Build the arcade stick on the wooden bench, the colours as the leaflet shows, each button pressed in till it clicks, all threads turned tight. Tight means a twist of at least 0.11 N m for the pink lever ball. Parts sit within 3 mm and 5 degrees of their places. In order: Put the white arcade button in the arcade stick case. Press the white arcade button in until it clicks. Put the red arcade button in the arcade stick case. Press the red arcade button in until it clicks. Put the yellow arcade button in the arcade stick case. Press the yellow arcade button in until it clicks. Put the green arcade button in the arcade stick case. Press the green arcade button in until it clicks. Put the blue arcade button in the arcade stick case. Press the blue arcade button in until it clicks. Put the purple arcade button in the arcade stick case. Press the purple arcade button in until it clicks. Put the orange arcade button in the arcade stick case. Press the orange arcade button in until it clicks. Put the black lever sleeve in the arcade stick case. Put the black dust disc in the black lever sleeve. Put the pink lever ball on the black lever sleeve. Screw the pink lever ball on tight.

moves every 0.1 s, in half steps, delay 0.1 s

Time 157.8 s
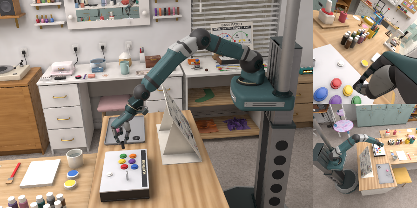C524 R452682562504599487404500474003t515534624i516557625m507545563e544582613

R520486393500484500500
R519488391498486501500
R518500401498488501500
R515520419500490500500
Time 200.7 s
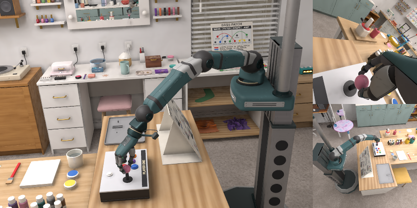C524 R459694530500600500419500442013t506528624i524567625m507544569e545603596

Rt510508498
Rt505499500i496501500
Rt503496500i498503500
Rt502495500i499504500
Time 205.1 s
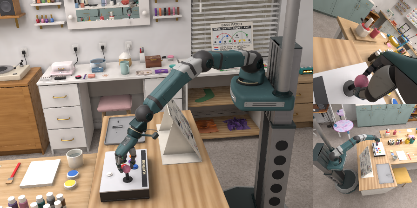C524 R459694530500600500419500442019t517524625i514571626m507544569e545603596

Rt487500499i512499499
Rt481506500i518494500
Rt482509500i516492500
Rt491510500i508491500
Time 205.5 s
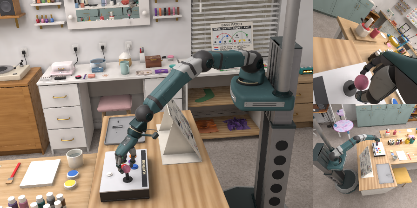C524 R459694530500600500419500442021t505522624i526572625m507544569e545603596

Rt501510500i500491499
Rt507511499i494490498
Rt509507500
R500500500t508504500
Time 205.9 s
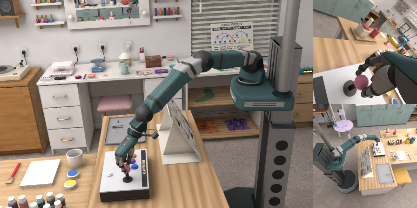C524 R459694530500600500419500442005t498533624i533562625m507544569e545603596

Rt509503500i495494498
Rt509503499i493495498
Rt511504499i492496498
Rt512504498i491495498
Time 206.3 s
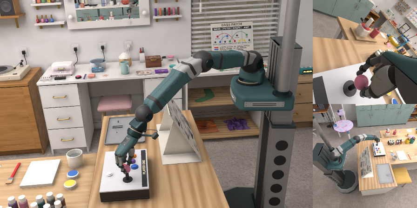C524 R458694530500600500419500442009t501530624i530564625m507544569e545603596

Rt513505498i491494498
Rt512507498i492493498
Rt511508498i494492498
Rt506499500i496501500
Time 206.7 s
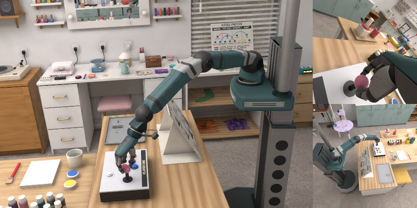C524 R458694530500600500419500442016t511526624i519568625m507544569e545603596

Rt504497500i498503500
Rt502495500i499505500
Rt498496500i501503500
Rt490498500i508501500
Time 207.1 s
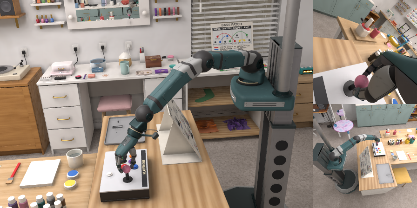C524 R459694530500600500419500442021t517523624i514572625m507544569e545603596

Rt483504500i516496500
Rt481508500i518492500
Rt488510499i512491499
Rt497510499i503491499
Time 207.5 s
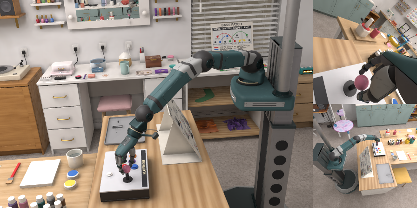C524 R459694530500600500419500442019t501524625i530570626m507544569e545603596

Rt505511499i496490498
Rt508510500i494490498
Rt508505500i495494498
Rt508504500i494495498
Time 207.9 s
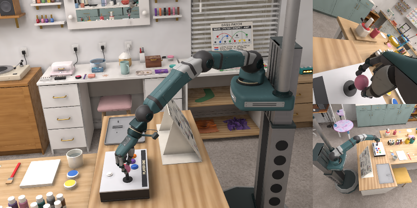C524 R459694530500600500419500442005t498533624i533561625m507544569e545603596

Rt510504499i494495498
Rt511504499i493496498
Rt512504499i492495498
Rt513505498i491495498
